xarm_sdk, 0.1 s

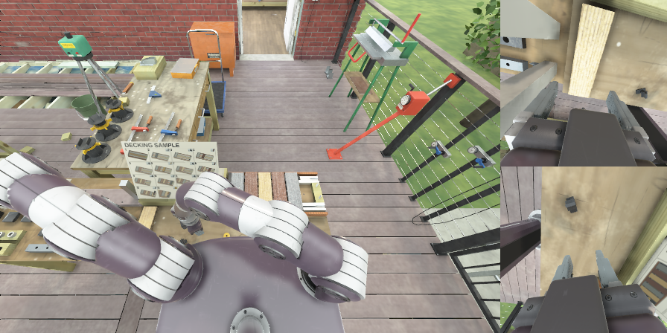R 251 230 89, 1 0 -100, 91 41 1, 46. L 227 511 121, 0 0 -100, 3 -100 0, 94. Base. Head 0 55. Camera 10 3 899, 58 0 -82, 0 -100 0
right.set_servo_cartesian([251.3, 229.6, 89.2, 179.5, 0.2, 114.4])
right.set_gripper_position(414)
left.set_servo_cartesian([226.7, 510.9, 120.5, -179.9, -0.1, 1.8])
left.set_gripper_position(848)
base.move(0.0, 0.0, 0.0)
head.move(0.0, 54.9)

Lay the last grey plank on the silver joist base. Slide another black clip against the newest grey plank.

right.set_servo_cartesian([224.4, 277.6, 88.1, 179.7, -0.4, 116.9])
left.set_servo_cartesian([226.9, 510.9, 120.4, -179.9, -0.1, 1.8])
base.move(-0.1, 0.1, 0.0)
head.move(-0.1, 54.9)
